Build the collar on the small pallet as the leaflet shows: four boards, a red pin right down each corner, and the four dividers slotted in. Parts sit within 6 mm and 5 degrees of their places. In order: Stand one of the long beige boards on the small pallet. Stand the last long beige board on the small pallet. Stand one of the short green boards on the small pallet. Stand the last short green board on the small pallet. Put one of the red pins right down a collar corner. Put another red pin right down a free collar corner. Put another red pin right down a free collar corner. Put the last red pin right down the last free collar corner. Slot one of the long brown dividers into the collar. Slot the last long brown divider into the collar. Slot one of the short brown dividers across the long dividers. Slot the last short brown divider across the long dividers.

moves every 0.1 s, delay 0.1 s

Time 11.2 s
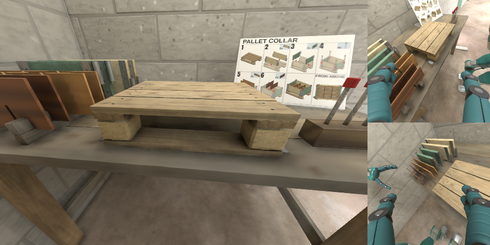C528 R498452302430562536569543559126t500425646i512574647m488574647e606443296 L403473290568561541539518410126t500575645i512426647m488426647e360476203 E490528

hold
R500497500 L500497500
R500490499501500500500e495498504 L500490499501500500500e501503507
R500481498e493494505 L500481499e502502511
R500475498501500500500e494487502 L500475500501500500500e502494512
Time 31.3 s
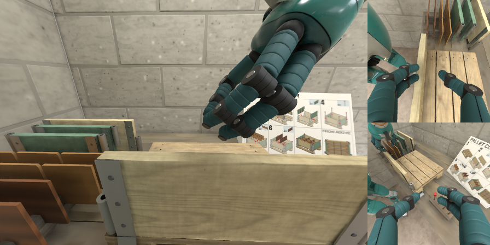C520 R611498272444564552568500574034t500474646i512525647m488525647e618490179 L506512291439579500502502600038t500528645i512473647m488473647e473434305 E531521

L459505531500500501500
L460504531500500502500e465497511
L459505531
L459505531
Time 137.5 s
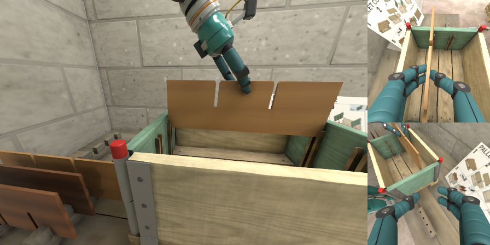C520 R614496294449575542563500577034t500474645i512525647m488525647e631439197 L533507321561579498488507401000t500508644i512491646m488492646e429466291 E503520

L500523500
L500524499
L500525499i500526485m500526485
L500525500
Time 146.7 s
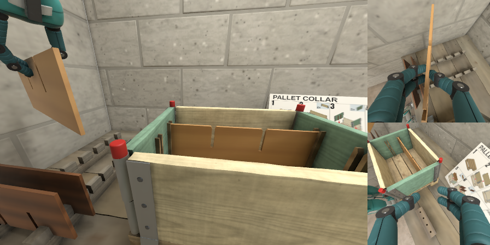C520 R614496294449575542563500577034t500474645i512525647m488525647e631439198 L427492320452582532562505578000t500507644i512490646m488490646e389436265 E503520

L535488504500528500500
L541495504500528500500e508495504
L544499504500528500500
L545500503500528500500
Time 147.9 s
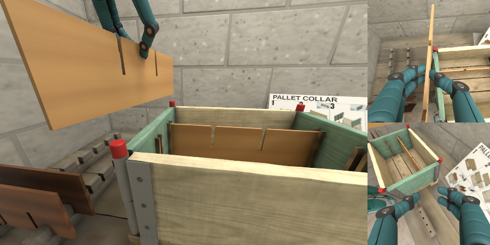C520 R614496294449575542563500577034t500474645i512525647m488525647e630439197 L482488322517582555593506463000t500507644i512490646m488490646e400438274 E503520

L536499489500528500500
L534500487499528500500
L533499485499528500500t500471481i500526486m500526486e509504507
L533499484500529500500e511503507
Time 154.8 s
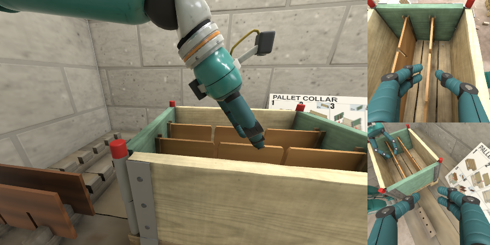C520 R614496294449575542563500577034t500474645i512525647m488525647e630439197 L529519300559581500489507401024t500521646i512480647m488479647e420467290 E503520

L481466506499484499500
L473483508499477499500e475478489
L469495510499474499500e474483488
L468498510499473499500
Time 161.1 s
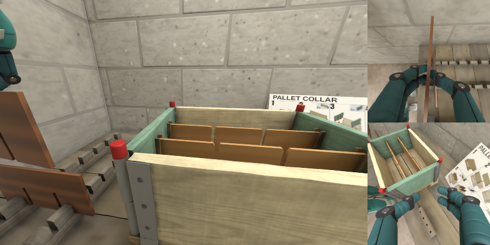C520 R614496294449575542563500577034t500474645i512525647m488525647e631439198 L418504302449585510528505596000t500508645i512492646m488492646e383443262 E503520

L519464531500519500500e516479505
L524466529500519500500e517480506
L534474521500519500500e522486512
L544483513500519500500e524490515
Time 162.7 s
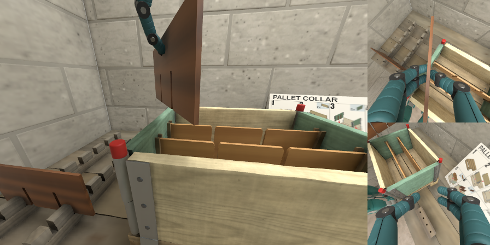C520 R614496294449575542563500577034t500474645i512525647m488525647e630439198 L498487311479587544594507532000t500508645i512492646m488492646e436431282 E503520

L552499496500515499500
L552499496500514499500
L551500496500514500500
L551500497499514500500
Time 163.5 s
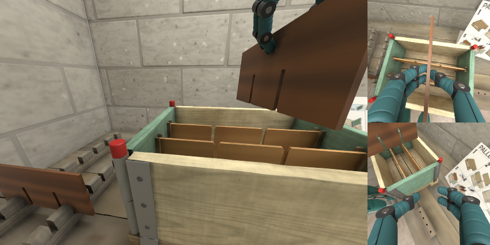C520 R614496294449575542563500577034t500474645i512525647m488525647e630439197 L541487308498588547600506492000t500508645i512492646m488492646e467435279 E503520

L518505499500505499500
L509508500499503500500
L504508501
L502506501
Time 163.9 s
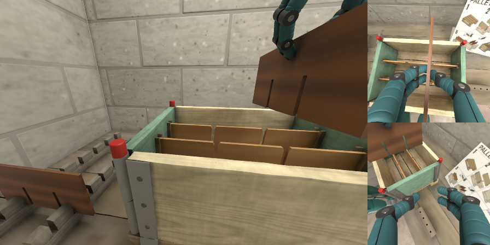C520 R614496294449575542563500577034t500474645i512525647m488525647e630439197 L546490308501589546599506487000t500508645i512492646m488492646e471437278 E503520

L500503500500500499500
L500502500
L500502500
hold
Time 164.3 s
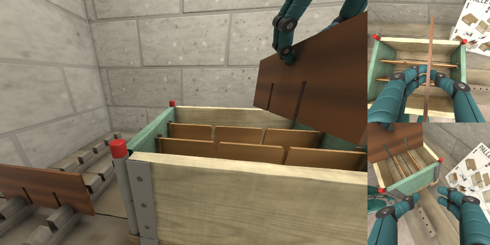C520 R614496294449575542563500577034t500474645i512525647m488525647e630439197 L547491308502589546599505487000t500508645i512492646m488492646e471438278 E503520

L500501500
hold
hold
Lt500470481i500526485m500525486
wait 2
L501503500
L502506501500501501500
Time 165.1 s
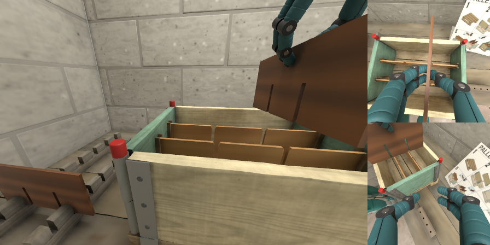C520 R614496294449575542563500577034t500474645i512525647m488525647e630439197 L547491308502589546599505487000t500508645i512492646m488492646e471439278 E503520

L502508501
L501509501500500500500
L501510503
L501510506
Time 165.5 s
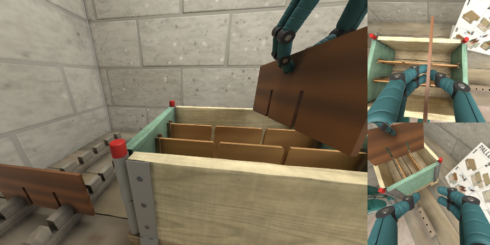C520 R614496294449575542563500577034t500474645i512525647m488525647e630439198 L547495309501589546599506486000t500508645i512492646m488492646e472441279 E503520

L501509505
L500510501
L499511497502500499500
L499511494504500499500
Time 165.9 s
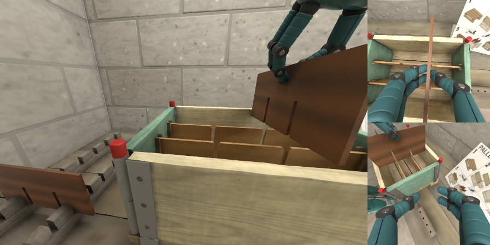C520 R614496294449575542563500577034t500474645i512525647m488525647e630439198 L548500310502588547599506486000t500508645i512492646m488492646e472443280 E503520

L499511494505500499500
L499513495504500500500
L500517497502500500500
L501520498
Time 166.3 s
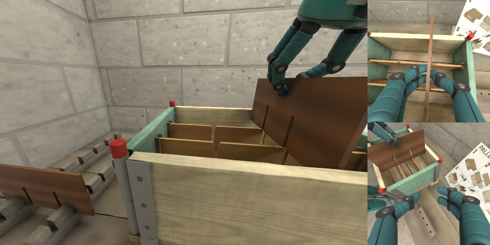C520 R614496294449575542563500577034t500474645i512525647m488525647e630439198 L547506308502585552599506487000t500508645i512492646m488492646e472445280 E503520

L500523499
L499524500
L500525500
L500526500
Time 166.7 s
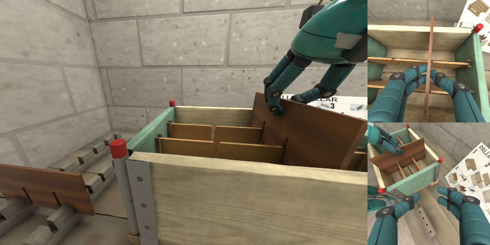C520 R614496294449575542563500577034t500474645i512525647m488525647e630439197 L547516308502585552599505487000t500508645i512492646m488492646e473450282 E503520

L500525500
L500524500
L500522500
L500520500
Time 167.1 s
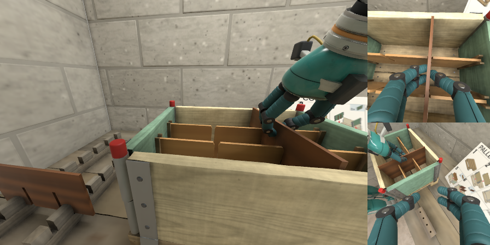C520 R614496294449575542563500577034t500474645i512525647m488525647e630439197 L547527308502585552599505487000t500508645i512492646m488492646e475456282 E503520

L500514500
L500509499
hold
L500501500
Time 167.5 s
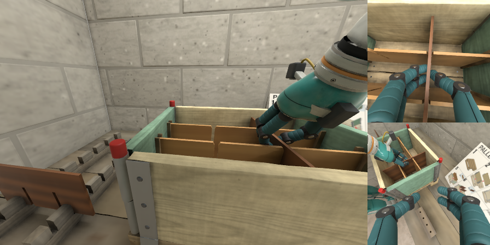C520 R614496294449575542563500577034t500474645i512525647m488525647e630439197 L547533308502585552599505487000t500508645i512492646m488492646e475459282 E503520

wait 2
Lt500477487i500521489m500520490
Lt500492496i500507497m500507497
Lt500501500i500499500m500499500
Lt500502500i500498500m500498500
Lt500503500i500497500m500497500
Lt500503500i500496500m500496500
Lt500510500i500490500m500490500
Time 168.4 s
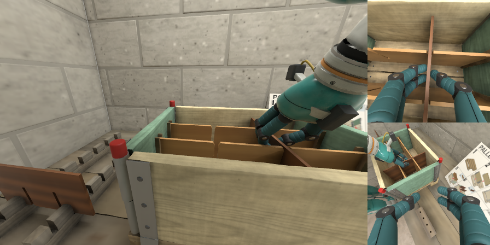C520 R614496294449575542563500577034t500474645i512525647m488525647e630439198 L547533308502585552599505487006t500512645i512489647m488489647e475459283 E503520

hold
hold
hold
L500499500
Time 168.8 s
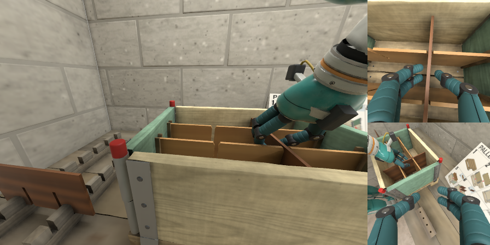C520 R614496294449575542563500577034t500474645i512525647m488525647e630439198 L547533308502585552599505487024t500521645i512480647m488480647e475459283 E503520

L500493500
L500484500
L500472500
L498463500
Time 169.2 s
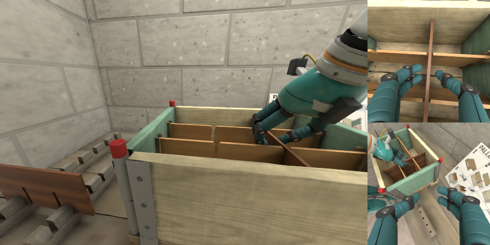C520 R614496294449575542563500577034t500474645i512525647m488525647e630439197 L547528308502585552599506487025t500521645i512479647m488480647e474455282 E503520

L490459502501497500500
L479462503501492500500
L465475505501487500500
L455490508501484499500e472486505
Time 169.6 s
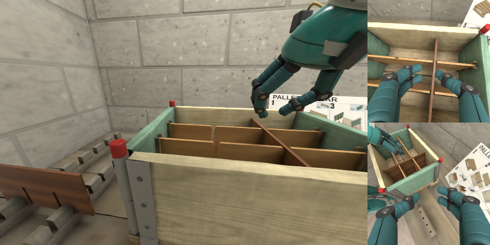C520 R614496294449575542563500577034t500474645i512525647m488525647e630439198 L541511309499585553600505494025t500522645i512479647m488480647e467445283 E503520

L450498509501483499500
L449499508502482500500
L449501508502482500500
L449500508501482500500
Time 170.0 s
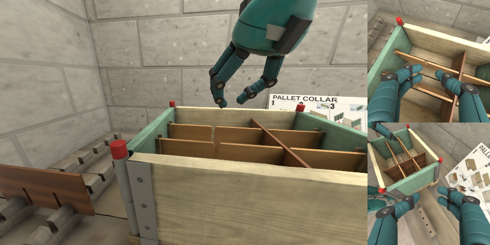C520 R614496294449575542563500577034t500474645i512525647m488525647e631439198 L519510312486583553598504521025t500522645i512479647m488479647e453442285 E503520

L449499508501482500500
L449499508502482500500
L450500508502482500500
L449501507501482500500
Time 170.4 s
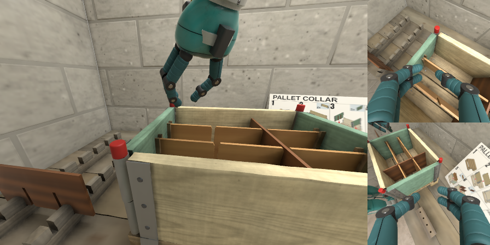C520 R614496294449575542563500577034t500474645i512525647m488525647e631439197 L496510316473582550589502546025t500522645i512479647m488479647e438441286 E503520

L449503505501482500500
L449505502501483500500e467498495
L449507500500483500500
L450508498500482499500
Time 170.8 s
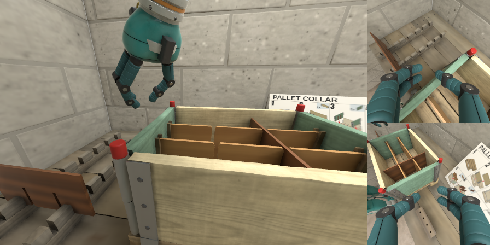C520 R614496294449575542563500577034t500474645i512525647m488525647e631439197 L473511318461582542574500568025t500522645i512479647m488479647e423441284 E503520

L450511495500483499500
L451513493500484499500
L452514491500484499500
L453516489500483500500e469505488
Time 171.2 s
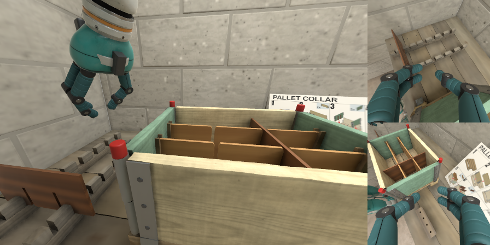C520 R614496294449575542563500577034t500474645i512525647m488525647e631439197 L451517315453583531554499584025t500522645i512479647m488479647e407444280 E503520

L453517488499484500500e470505486
L453518487499484499500
L455520488499485499500
L458523489499486499500
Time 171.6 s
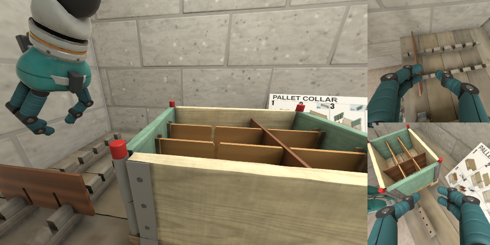C520 R614496294449575542563500577034t500474645i512525647m488525647e631439197 L430524310448584518531499595025t500522645i512479647m488479647e394448274 E503520

L468524492500489499500
L478525494500493500500
L487520496500496500500
L494513498500498500500
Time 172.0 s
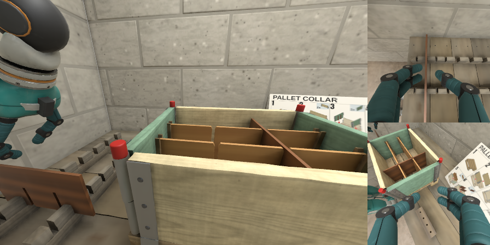C520 R614496294449575542563500577034t500474645i512525647m488525647e631439197 L417535306447584509517500598025t500522645i512479647m488479647e388453271 E503520

L498507499500499500500
L499503500
hold
hold
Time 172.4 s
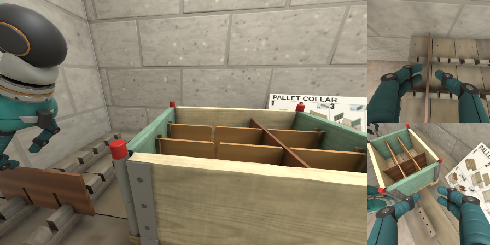C520 R614496294449575542563500577034t500474645i512525647m488525647e631439197 L416538306447584509516500599025t500522645i512479647m488479647e388454271 E503520

hold
L500511499t500496501i500505500m500505500
L500521499e505508507
L500527500t500495500i500505500m500505500
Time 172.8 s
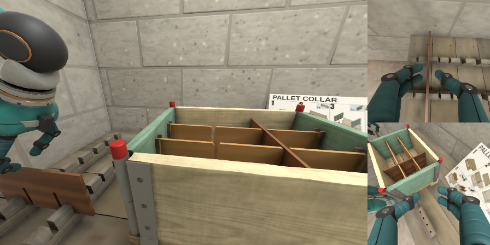C520 R614496294449575542563500577034t500474645i512525647m488525647e630439198 L416542306447584508516500599019t500519646i512483647m488483647e389456272 E503520

L501525501500500500500t500494500i500505500m500505500
L501517500t500494500i500505500m500505500
L500509500t500495500i500505500m500505500
Lt500494500i500506500m500506500
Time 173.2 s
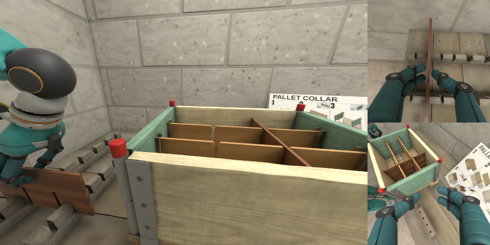C520 R614495294449575542563500577034t500474645i512525647m488525647e630439197 L416550306447584508516500599007t500512646i512488647m488488647e390460275 E503520

Lt500494500i500506500m500506500
Lt500499500i500506500m500503500
Lt500488493i500510495m500510495
Lt500475485i500518490m500519490
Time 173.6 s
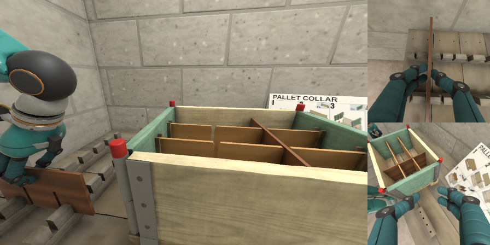C520 R614496294449575542563500577034t500474645i512525647m488525647e630439198 L416550306447584508516500599002t500511646i512492647m488491647e390460275 E503520

Lt500467477i500525485m500525485
L500492500499499500500
L500483500498498500500t500468479m500525486
L501474500497498501500
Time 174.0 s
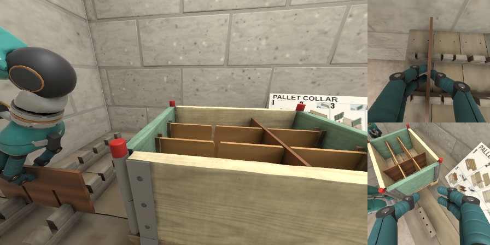C520 R614496294449575542563500577034t500474645i512525647m488525647e630439197 L416547306447584506514502599000t500509645i512492646m488492646e390458274 E503520

L501467500496498501500
L500459500
L499453500e496475488
L500450500e496474487
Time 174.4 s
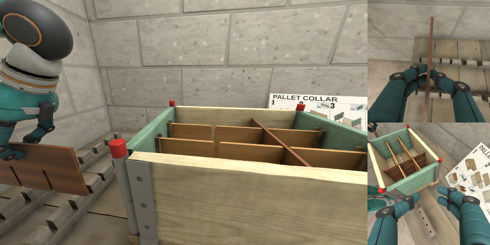C520 R614496294449575542563500578034t500474645i512525647m488525647e630439197 L416529306446584503513505599000t500508645i512492646m488492646e388450270 E503520

L502448502500501500500e498476488
L505450506499507500500
L509451512500513501500
L514454516500518501500
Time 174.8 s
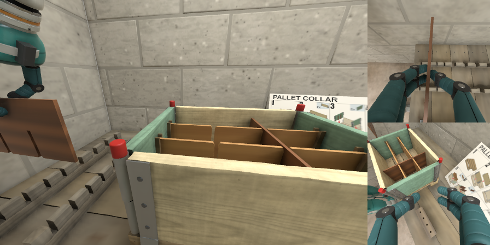C520 R614496294449575542563500577034t500474645i512525647m488525647e630439197 L418507308447584508523505597000t500508645i512492646m488492646e388440265 E503520

L518456518499521500500
L526460517499523500500
L534468514500524500500e514483502
L543479508500523500500
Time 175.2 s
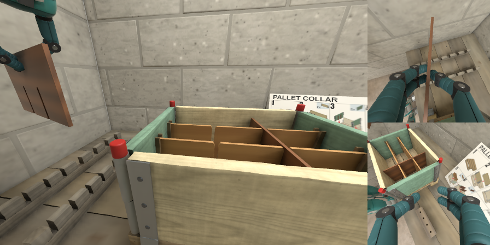C520 R614496294449575542563500577034t500474645i512525647m488525647e630439197 L430490316453584525555506584000t500508645i512492646m488492646e392433265 E503520

L549490502500521500500
L551497499499520499500
L551498498499519499500
L552499497499519499500
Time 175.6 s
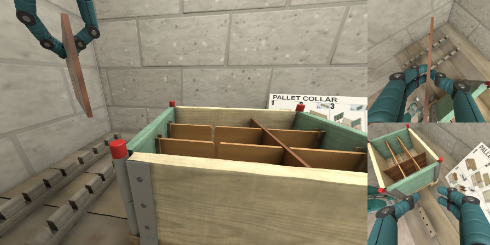C520 R614496294449575542563500577034t500474645i512525647m488525647e631439197 L452487316463585538578506563000t500508645i512492646m488492646e403431271 E503520

L552500497499518500500e530495513
L552500497499518500500e529494511
L551499497499519499500
L551500498499519499500
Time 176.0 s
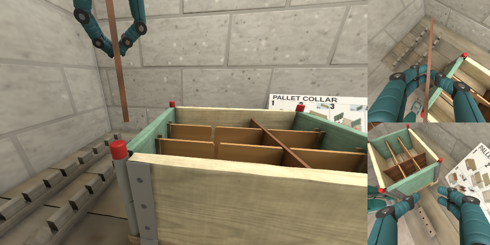C520 R614496294449575542563500577034t500474645i512525647m488525647e630439198 L475488315475586545592507538000t500508645i512492646m488492646e416429277 E503520

L551498498499518499500
L552500498499519499500t500470480i500526485
L551500498499519499500
L548499498499517499500
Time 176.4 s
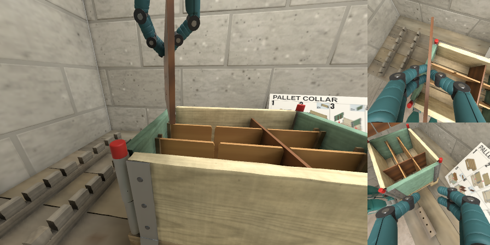C520 R614496294449575542563500577034t500474645i512525647m488525647e630439197 L498487314489587549599506511000t500509645i512492646m488492646e430430281 E503520

L545499498499516499500e527500503
L537501498500514499500
L527502499500510499500
L517505500499506499500
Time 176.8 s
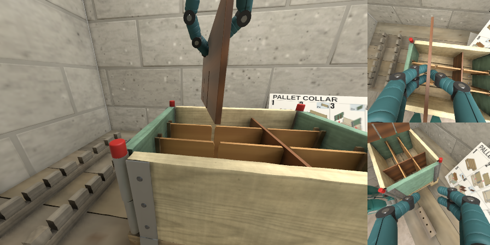C520 R614496294449575542563500577034t500474645i512525647m488525647e630439198 L514487313500587549599506491000t500509645i512492646m488492646e440431282 E503520

L509508500499504500500
L504507500
L502505501500501500500
L501504501
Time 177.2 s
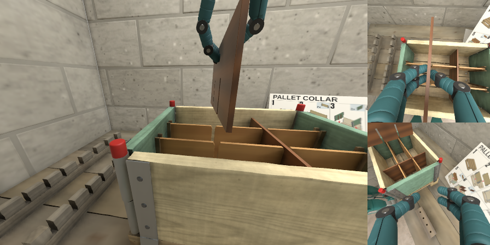C520 R614496294449575542563500577034t500474645i512525647m488525647e630439197 L517490313502588548599506487000t500509645i512492646m488492646e442433283 E503520

L500503500
L499502500
hold
hold
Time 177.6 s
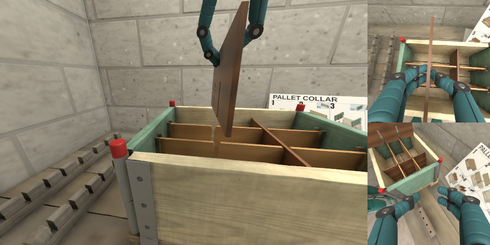C520 R614496294449575542563500577034t500474645i512525647m488525647e630439198 L517491313502588548599505487000t500509645i512492646m488492646e442433283 E503520

L500500500
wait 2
L501504499
L501507499499500499500
L501509500
L501509501
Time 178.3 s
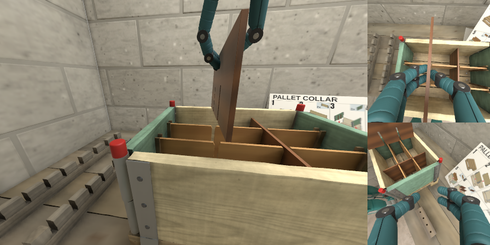C520 R614496294449575542563500577034t500474645i512525647m488525647e630439198 L518493313502588547599505487000t500509645i512492646m488492646e442435284 E503520

L501509503
L501509506
L500510505
L500511501501500500500
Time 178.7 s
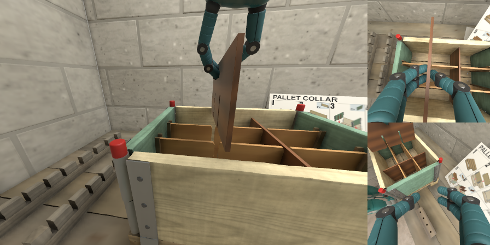C520 R614496294449575542563500577034t500474645i512525647m488525647e630439198 L518498315502588547599505487000t500509645i512492646m488492646e443437285 E503520

L500511497503500500500
L500511494504501499500
L499512493505501499500
L499513495504500499500
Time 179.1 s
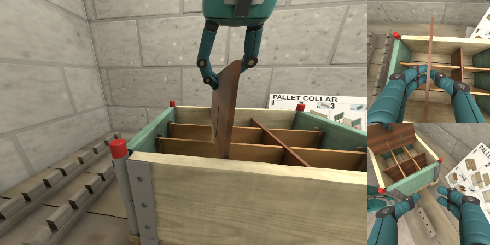C520 R614496294449575542563500577034t500474645i512525647m488525647e630439198 L518503313503586551599504486000t500509645i512492646m488492646e443439285 E503520

L500516497
L500520499
L500523500
L500524500
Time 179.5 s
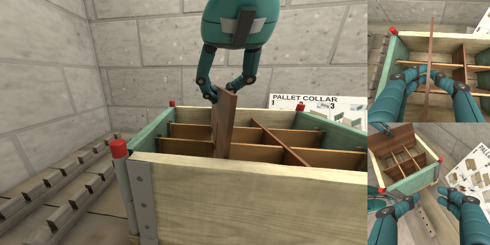C520 R614496294449575542563500577034t500474645i512525647m488525647e630439198 L518511312504584553599504487000t500509645i512492646m488492646e444443287 E503520

L500525499
L500525499
L500526500e505512503
L500525500
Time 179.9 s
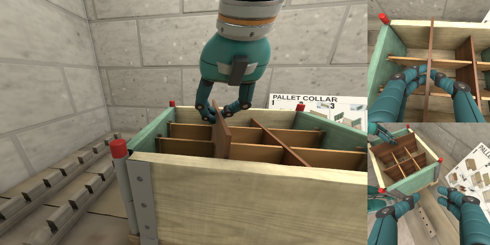C520 R614496294449575542563500577034t500474645i512525647m488525647e630439198 L518522312504584553599504487000t500509645i512492646m488492646e446449289 E503520

L500522500
L500519500
L500514499
L500509499
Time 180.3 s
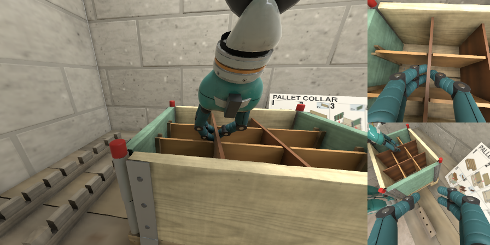C520 R614496294449575542563500577034t500474645i512525647m488525647e630439197 L518531312503585553599504487000t500509645i512492646m488492646e447454290 E503520

hold
L500501500
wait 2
L500501500t500484492i500514493m500513494
Lt500499500i500501500m500501500
Lt500501500i500499500m500499500
Lt500503500i500498500m500498500
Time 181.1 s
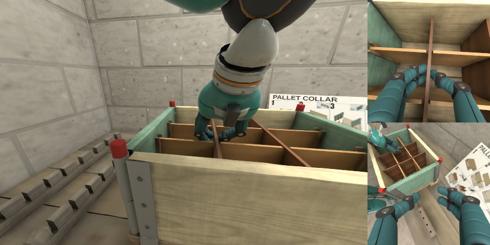C520 R614496294449575542563500577034t500474645i512525647m488525647e630439198 L518533312504584553599504487003t500510645i512490647m488490647e447455290 E503520

Lt500503499i500497499m500497499
Lt500508500i500492500m500492500
Lt500516500i500484500m500484500
Lt500515500i500485500m500485500
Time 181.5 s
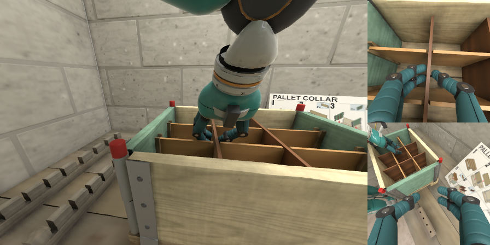C520 R614496294449575542563500577034t500474645i512525647m488525647e630439198 L518533312504585553599504487019t500519645i512482647m488482647e447455290 E503520

Lt500510500
hold
hold
hold
L500496500
